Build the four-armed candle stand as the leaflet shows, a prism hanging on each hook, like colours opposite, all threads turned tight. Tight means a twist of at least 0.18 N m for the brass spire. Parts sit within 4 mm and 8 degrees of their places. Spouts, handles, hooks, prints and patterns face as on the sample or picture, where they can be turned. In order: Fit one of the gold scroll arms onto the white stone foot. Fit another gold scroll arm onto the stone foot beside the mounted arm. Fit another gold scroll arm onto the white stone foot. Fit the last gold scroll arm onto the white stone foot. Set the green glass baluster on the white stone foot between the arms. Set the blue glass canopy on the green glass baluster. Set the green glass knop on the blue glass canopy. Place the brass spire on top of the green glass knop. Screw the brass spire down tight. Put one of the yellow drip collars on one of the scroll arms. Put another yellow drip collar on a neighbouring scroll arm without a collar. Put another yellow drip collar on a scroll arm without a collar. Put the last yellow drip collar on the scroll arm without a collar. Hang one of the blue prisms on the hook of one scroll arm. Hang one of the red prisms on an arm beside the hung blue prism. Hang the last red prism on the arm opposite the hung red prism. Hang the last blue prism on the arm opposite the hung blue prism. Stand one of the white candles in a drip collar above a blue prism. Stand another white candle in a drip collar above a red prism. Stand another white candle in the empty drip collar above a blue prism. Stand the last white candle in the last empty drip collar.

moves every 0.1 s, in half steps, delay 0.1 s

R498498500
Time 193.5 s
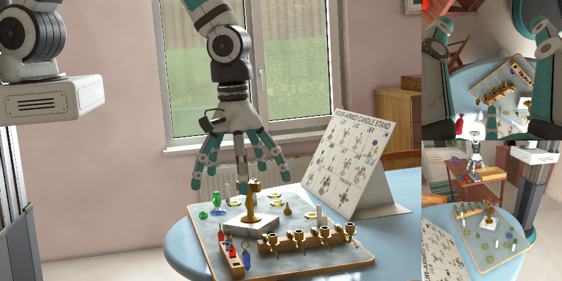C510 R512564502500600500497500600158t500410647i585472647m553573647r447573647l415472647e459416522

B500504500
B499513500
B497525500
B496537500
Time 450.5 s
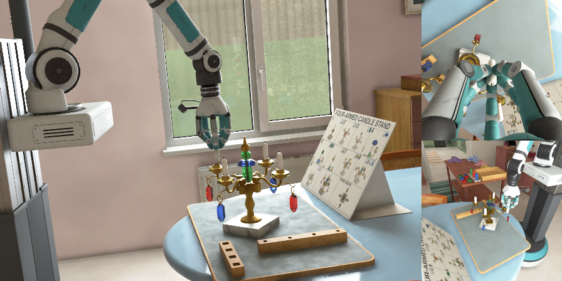C510 R501573649502600499595498531010t500486646i513496646m508510646r493510646l488496646e442432616

R495498456
R495512470498498500500
R497510484
hold
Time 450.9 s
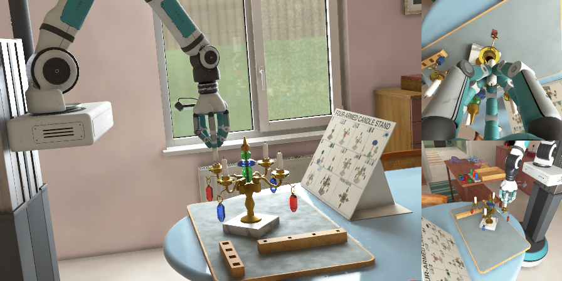C510 R500572639502600498594499533010t500486646i513496646m508510646r493510646l488496646e441430612

hold
R497502496
R497508496
R497510496
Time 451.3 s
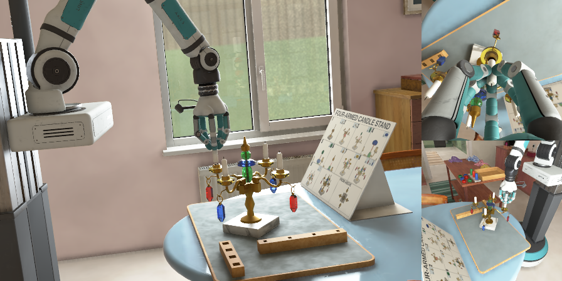C510 R500573639502600497594499533010t500486646i513496646m508510646r493510646l488496646e441430612

R498510498
R496514499499500496500
R496518501499500494500
R496522499
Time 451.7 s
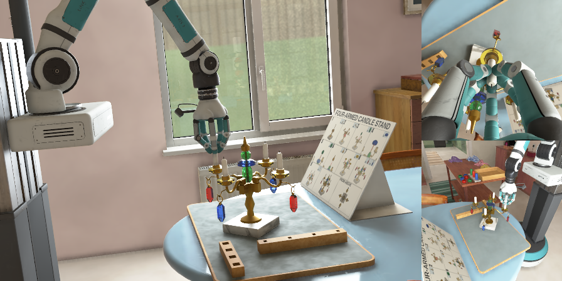C510 R500576639505600497594497533010t500486646i513496646m508510646r493510646l488496646e442431613

R498528498
R497532496
R497534496
R497530494
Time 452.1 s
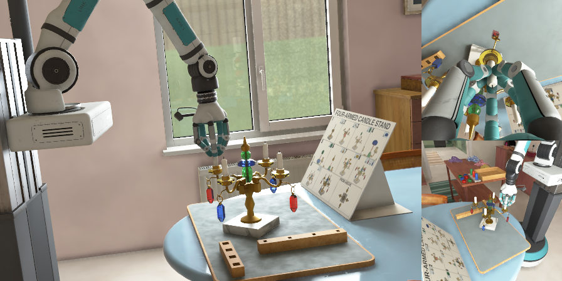C510 R500578639505600497594496533009t500487645i513496646m508510646r493510646l488496646e444433614

hold
hold
hold
R497526496498500500500t500510495i485505491m490487490r510487490l516505491
R497530496498500498500t500510494i484505490m490486489r510486489l517505489
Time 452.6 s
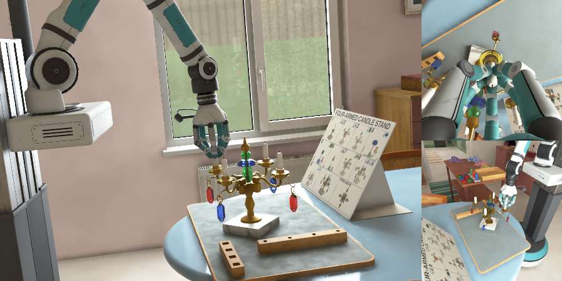C510 R500579639505600497594496533009t500487645i513496646m508510646r493510646l488496646e445433614

R497532496497500496500
R495532495
hold
hold
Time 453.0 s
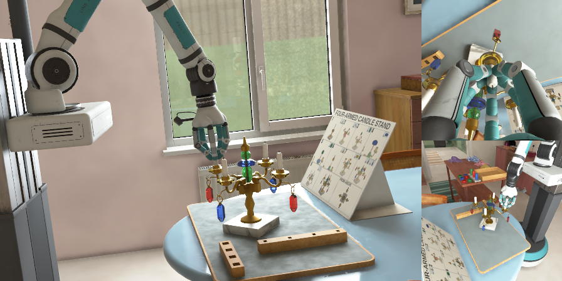C510 R499580639508600496594494533009t500487645i512496645m507510645r493509645l489496645e445433616

R499528496
hold
R499524496t500508496i488504493m492489493r508489493l513504493
R505512491t500503499i496501498m497496498r503496498l505502498
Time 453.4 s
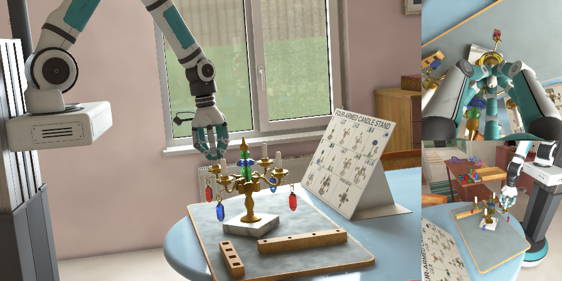C510 R499580639508600496594494533009t500487645i512496645m507510645r493509645l488496645e445434616

R508498489t500499500i500500501m501500500r500501500l501500500
R505498491i501500500l500500499
Rm500500499r499500499l499500499
R501500494500500498500t500500499i500500499m500501499r499500499
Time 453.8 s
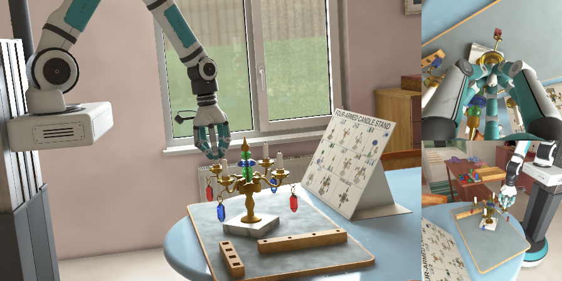C510 R500580638507600495594495533012t500485645i514495646m509511646r492511646l487495646e444433615

Rt500498500i501500500m500502500r499501500l498500500
Rt500498500i501500500m500502500
R500496498t500498500i501500499
R498474498t500495500i505498499m503505500r496506500l494498500
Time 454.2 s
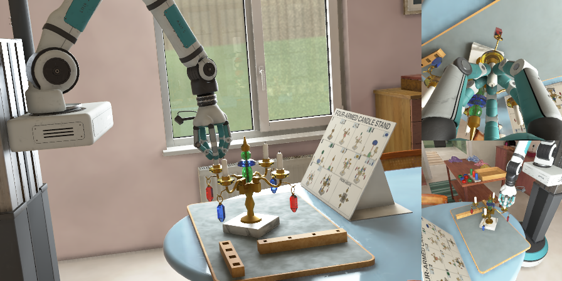C510 R500580638507600495594495533015t500483645i516495645m509513645r491511645l486495645e444433615

R494448499t500491501i511497500m506508501r493509501l490497501
R489440496t500488501i513496501m508510501r492511501l487496501
R484444488500500502500t500487501i512496502m508511501r492511501l487496501
R471448472503500504500t500488501i511496502m508510501r492511501l488496501
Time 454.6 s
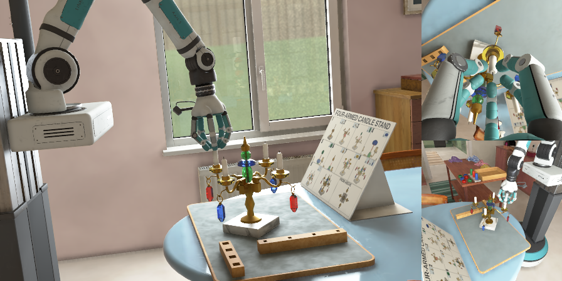C510 R500571638508600495594494533033t500474646i525492645m514520646r486519646l477493646e438429611

R458450454503500504500i508497501m506508501l491497501
R443452438503500506500
R438454429503500506500l497499500
R438458429503500506500r499501500
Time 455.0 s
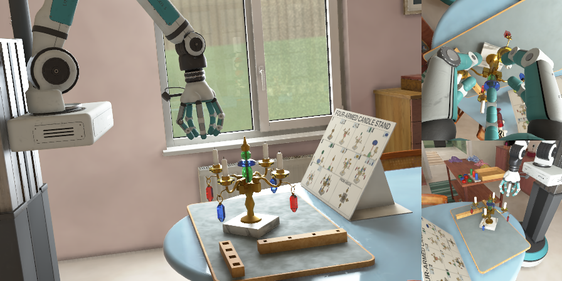C510 R491560629505600497594496533058t500463647i535488647m522530647r478529647l465489647e425422603

R440460433503500506500
R450466443503500506500
R460474454
R477486473
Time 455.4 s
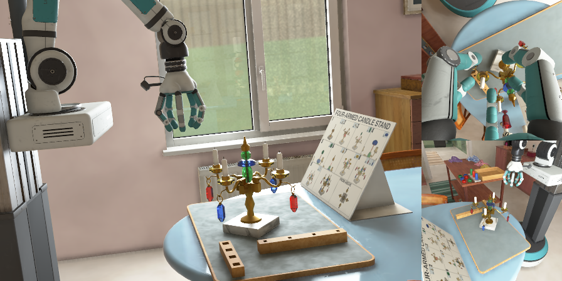C510 R477551614501600501594499533060t500462647i536488647m522530647r477530647l464488647e403418593

hold
hold
hold
hold
